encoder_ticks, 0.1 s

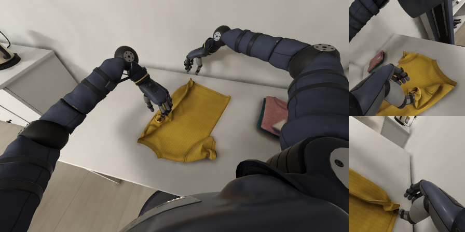R joints 90 55 -98 72 107 -48 -24, 653 -347 97, 0 0 -100, 83 56 0, 34, tips 15 22 124, 21 71 125, 4 71 125, -13 71 122, -28 74 109. L joints 70 4 -65 74 100 -96 -73, 447 -84 106, 0 0 -100, 79 61 0, 37, tips 15 -21 124, 21 -73 125, 4 -73 125, -13 -74 121, -28 -76 109. Torso joints 613. Base. Head -22 54. Camera 118 -27 534, 54 -22 -81, -37 -93 0
3074,2678,935,2866,3261,1503,1779,34,15,22,124,21,71,125,4,71,125,-13,71,122,-28,74,109,2842,2088,1308,2891,3185,951,1217,37,15,-21,124,21,-73,125,4,-73,125,-13,-74,121,-28,-76,109,613,0,0,2048,1800,2668

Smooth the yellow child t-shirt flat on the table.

3062,2668,946,2835,3308,1484,1689,33,15,23,124,21,71,125,4,71,125,-13,71,122,-28,73,109,2841,2078,1299,2872,3188,935,1175,37,15,-21,124,21,-72,125,4,-73,125,-13,-73,121,-27,-76,109,611,0,0,2048,1801,2667
